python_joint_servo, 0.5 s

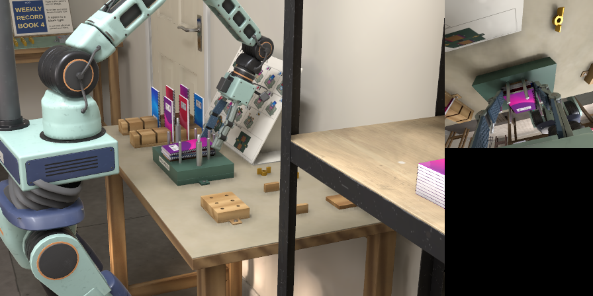R joints -7 48 3 86 6 73 13, 452 105 83, -48 6 -87, -12 -99 0, 78. Torso joints 361. Camera -421 -1491 662, 47 82 -32, 87 -49 0
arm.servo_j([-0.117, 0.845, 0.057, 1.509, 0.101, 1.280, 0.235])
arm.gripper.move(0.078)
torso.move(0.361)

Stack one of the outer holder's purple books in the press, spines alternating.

arm.servo_j([-0.118, 0.844, 0.057, 1.510, 0.101, 1.280, 0.236])
arm.gripper.move(0.094)
